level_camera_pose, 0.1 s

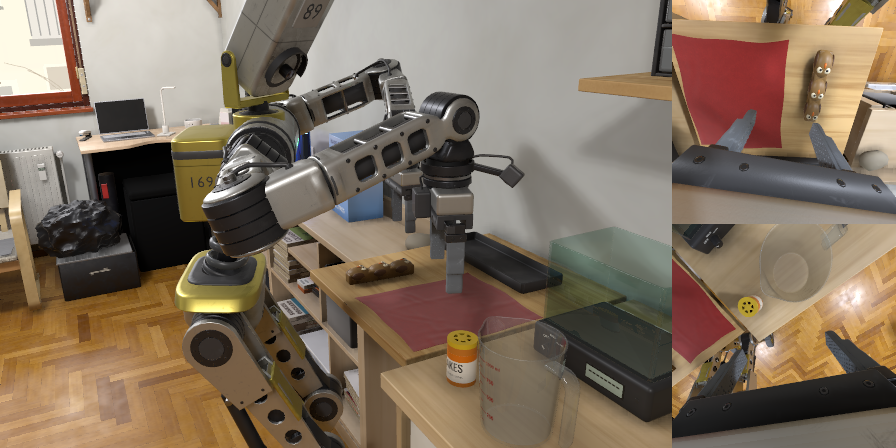R 141 329 773, 0 100 0, 2 0 -100, 110. L 131 410 1219, 0 100 0, -23 0 97, 75. Base. Camera 568, -1 32 95, 100 4 0
R535582443500600500502500400110 L533603555500600500477500597075 B500500500

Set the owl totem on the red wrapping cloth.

L528611562500600500472500596070
